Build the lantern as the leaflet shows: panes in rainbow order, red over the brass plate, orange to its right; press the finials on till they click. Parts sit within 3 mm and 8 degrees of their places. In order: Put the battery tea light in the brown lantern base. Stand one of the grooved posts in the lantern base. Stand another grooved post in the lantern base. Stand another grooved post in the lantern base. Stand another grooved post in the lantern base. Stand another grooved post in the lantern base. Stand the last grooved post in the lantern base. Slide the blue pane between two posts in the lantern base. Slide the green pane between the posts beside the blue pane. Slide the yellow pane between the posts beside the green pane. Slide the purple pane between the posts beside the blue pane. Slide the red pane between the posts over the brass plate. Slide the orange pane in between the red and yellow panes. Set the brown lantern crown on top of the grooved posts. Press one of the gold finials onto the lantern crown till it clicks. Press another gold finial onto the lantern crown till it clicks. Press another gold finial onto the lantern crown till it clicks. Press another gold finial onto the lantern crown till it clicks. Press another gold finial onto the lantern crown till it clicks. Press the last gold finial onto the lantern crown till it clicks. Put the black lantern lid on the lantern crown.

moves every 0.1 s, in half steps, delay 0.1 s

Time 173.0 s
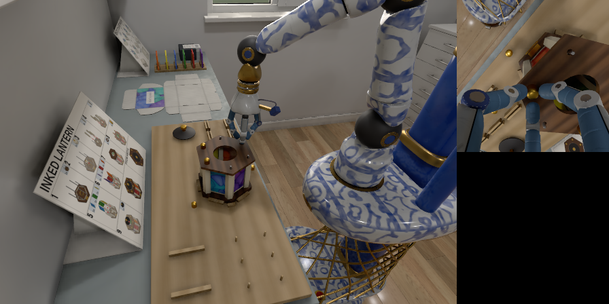C540 R515613411497600491410494456018t500483645i515509646m485509646e587512398

R488480527502500499500
R481508544504500498500
R474534563504500498500t500499500
R469550576505500497500i501500500
R467558586506500499500
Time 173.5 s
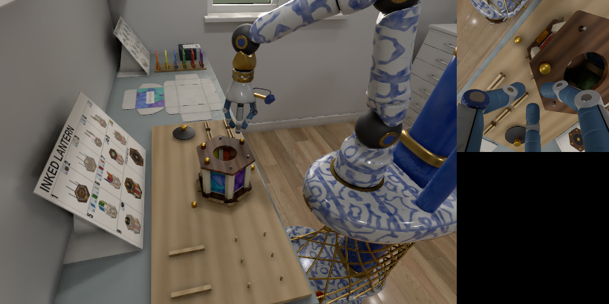C540 R511613423499600493410496456022t500481647i516510646m483509646e576515400

R464560589506500499500e418536514
R464560589506502499500
R465560582509502500500
R475558565
R484554542504500500500
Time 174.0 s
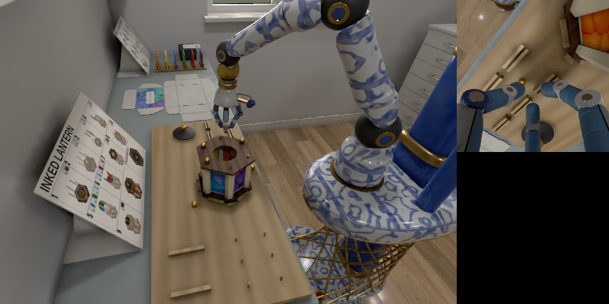C540 R502629446501600498410500457023t500480647i517510646m483509646e556526406

R492546521
R495538509
R499522503
hold
hold
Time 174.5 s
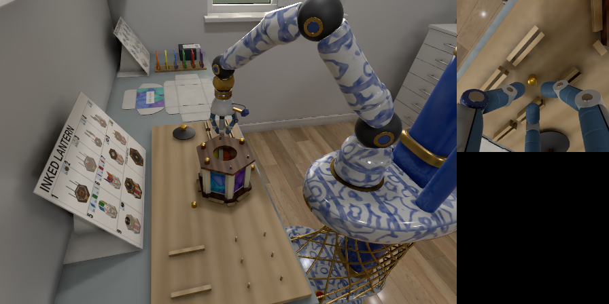C540 R500639450501600499410500457023t500480647i517510646m483509646e551530408

hold
R500512500
R501526502
R501532502
R503532501
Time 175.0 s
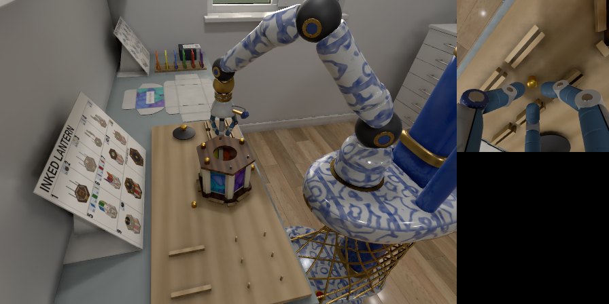C540 R500643450501600499410500457023t500480647i517510646m483509646e549532409

R502530499
R500526500t500503500i498499500m502499500
R500516500t500505500i496498500m504498500
R500508500t500505500
Rt500505500i496498500m504498500
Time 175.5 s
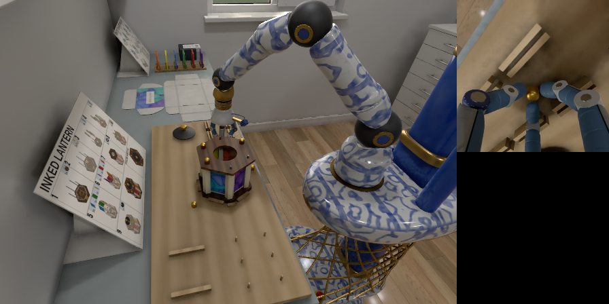C540 R500649450501600499410500457017t500484647i515509647m486508647e547534410

Rt500505500i496498500m504498500
Rt500501500i496498500m504498500
Rt500510494i487493492m513492492
R500500500500498500500t500519488i476486482m523486482
Rt500521488i475485481m525486481
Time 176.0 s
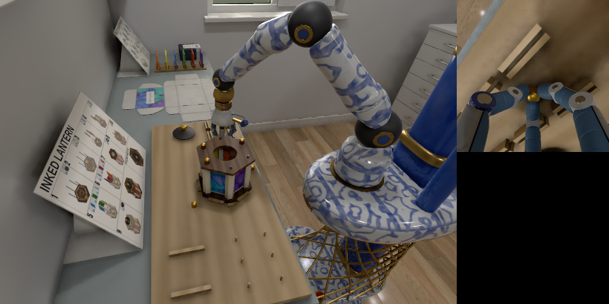C540 R500649450501600499410500457010t500487646i512507646m489506646e547534410

Rt500519489i477486483m523487483
R500496500t500520488i476486482m525486482
R500480500
R501460497
R501438493
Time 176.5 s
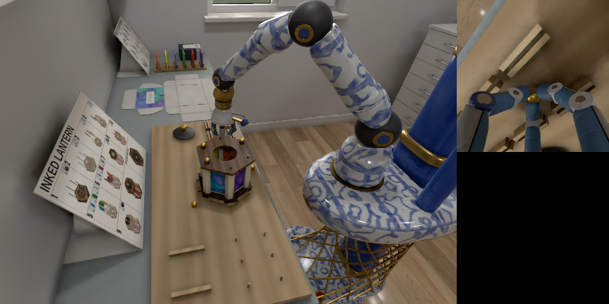C540 R500646450501600499410500456009t500488646i511507646m489506646e549532410

R500424485
R497420470
R497418455
R498420435
R496424416502500499500
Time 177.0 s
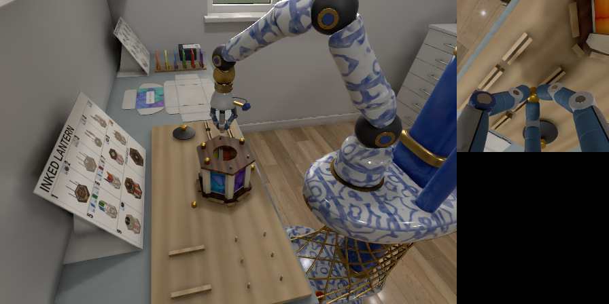C540 R500626442500600500410500456009t500488646i511507646m489506646e560523402

R496432407
R495440409
R496454425
R497472442
R498498463
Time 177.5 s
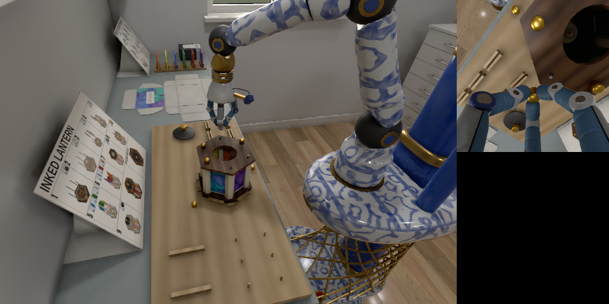C540 R499610420500600501410501456009t500488646i511507646m489506646e570517395

R499516483
R499516494
hold
hold
hold
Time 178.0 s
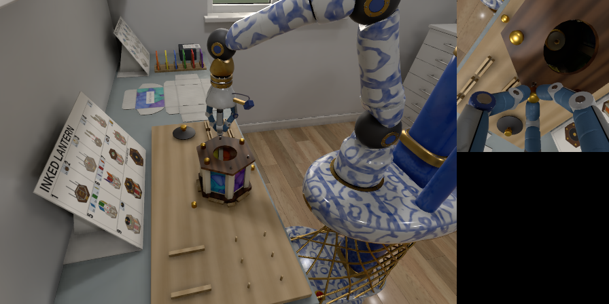C540 R499612417501600501410501456009t500488646i511507646m489506646e570518395

R500502500
R500508500
R498510501
R498510501i476485482e490506492
R500512500501500497500
R499512498
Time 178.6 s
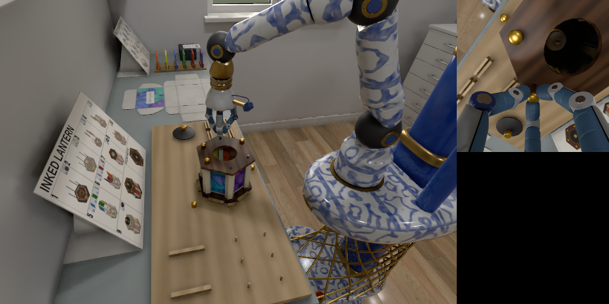C540 R498614417501600501410501456009t500488646i511506646m489506646e568519393

R500510500
R500510500
R500508500
R500504500
hold
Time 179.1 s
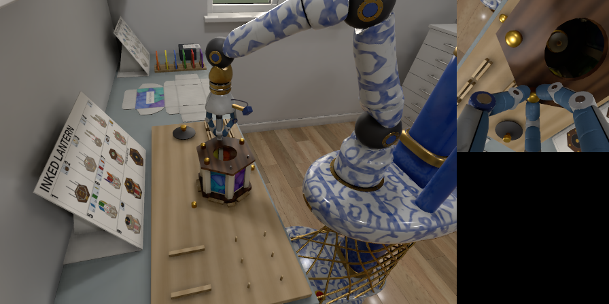C540 R498617417502600501410502456009t500488646i512506646m489506646e567519393

hold
R500510500
R500522500
R500522500
R500524500t500521488i474486481m525486481
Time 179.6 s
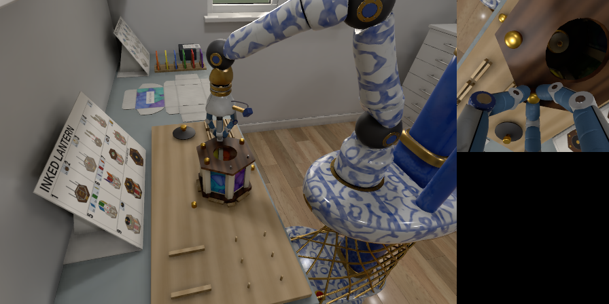C540 R499618417501600501410502456009t500488646i512506645m490506645e566519393

R499520498t500521487i473485480m526485480
R499516498t500522486i472484478m527484478
R499504498t500523485i471483477m528483477
R499494498500502500500t500524485i470483476m529483476
R499492498t500524484
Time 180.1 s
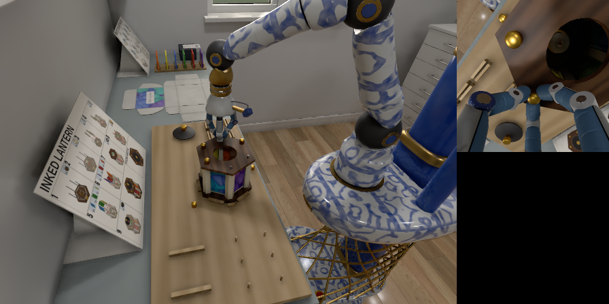C540 R499618417502600501410502457008t500489645i512507645m490506645e567519393

hold
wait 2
R500498500t500513494i483490490m516491490
R498500501t500499500i499500500m501500500
Ri501500500m499500500
Rt500499499i501501499m499501499
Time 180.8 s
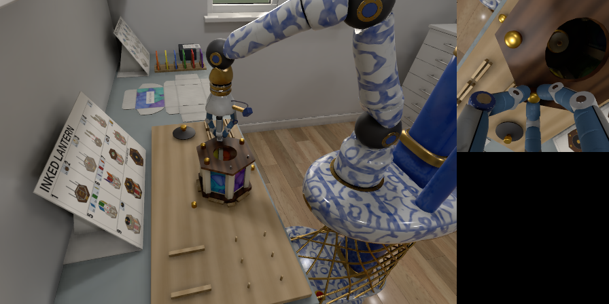C540 R498618417502600501410502457012t500487646i513507646m489507646e567519393

Rt500499499i501501499m499501499
Rt500498499i501501499m498501499
Rt500498500i502501500m498501500
R500498500
R502482499t500498501m498501501
R503462501t500498501i501501501m498501501
R512450501499500503500t500498501i501501501m498501501
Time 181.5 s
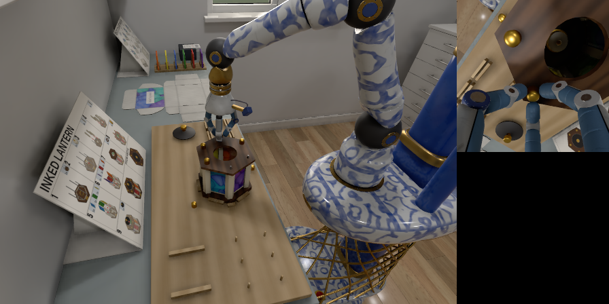C540 R498615417501600501410502457019t500483646i516509646m485509646e568518393

R522452501t500496501i503502501m496502501
R547476500499500507500t500495500i504502500m496502500
R567506502497500512500
R588530503496500515500t500498500m498501500
R598546503496500515500
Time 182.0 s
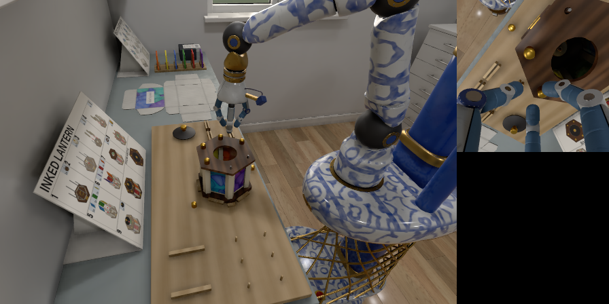C540 R510610417493600499410494457029t500477646i520511646m481511646e588512398

R589558501496500515500
R571564500497500512500
R547562500499500507500
R526558499500500504500
R513558499499500503500
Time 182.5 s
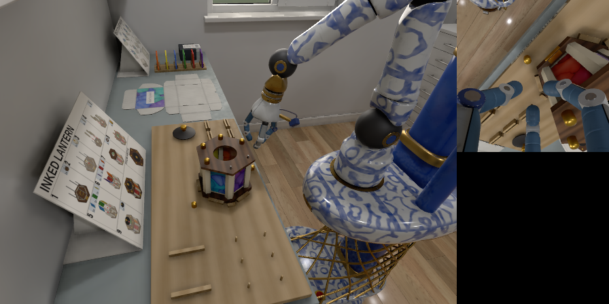C540 R529626417482598497412482457030t500477647i520511646m480511646e598511401

R504556498499500503500
R499550498
R497540499
R498522501
hold
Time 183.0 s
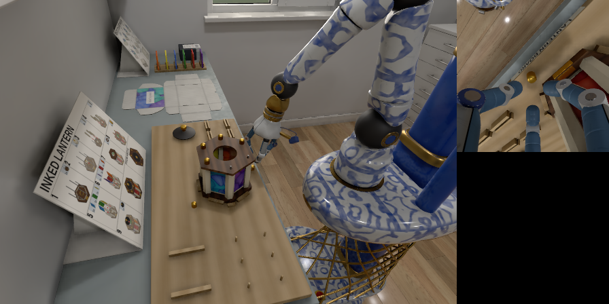C540 R529639416480598496412481457030t500477647i520511646m480511646e586512399

R500500500
hold
hold
R496514500
R493528499
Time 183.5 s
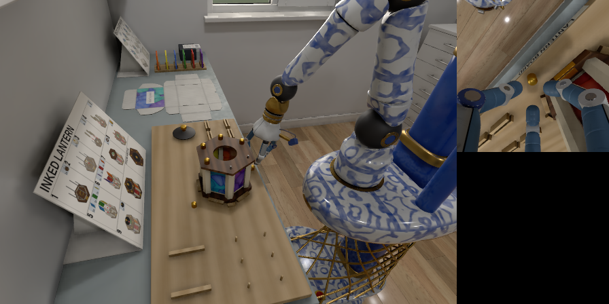C540 R529639416480598496412480457030t500477647i520511646m480511646e584513399

R491534500
R494530501
R494528501
R495524498
R497514499
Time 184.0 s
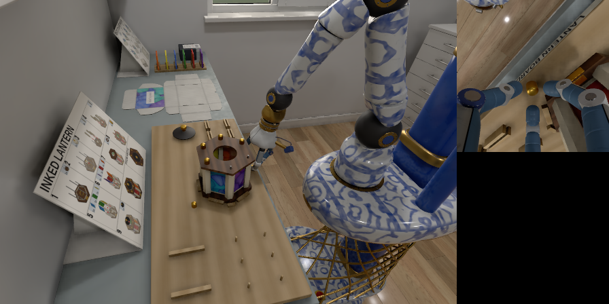C540 R527648416480598496412481457030t500477647i520511646m480511646e574516400

hold
R500500500
Rt500503500i498499500m502499500
R500500500500498500500t500505500i496498500m504498500
Rt500505500
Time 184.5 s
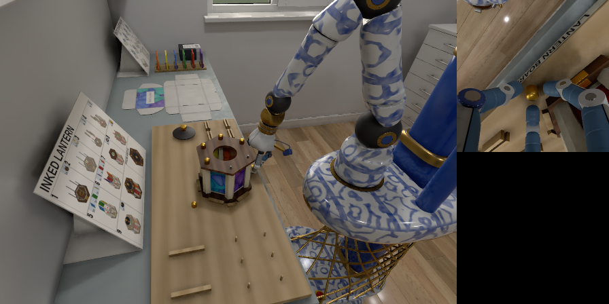C540 R527649416480598496412481457028t500478647i519511646m481511647e574516400

Rt500505500i496498500m504498500
Rt500501500i496498500m504498500
Rt500499500i496498500
Rt500503499i497498499m503498499
Rt500507497i494496496m507496496
